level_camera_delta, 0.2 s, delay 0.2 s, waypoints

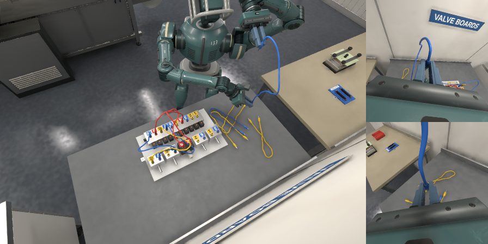R 369 813 580, 81 58 -13, -15 0 -99, 11. L 308 476 627, 23 42 -88, -97 -1 -26, 11. Base. Camera 1955, 1 87 50, 100 -1 0

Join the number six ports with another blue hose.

R440424472500520499489 L523589473500509500489 B500499501
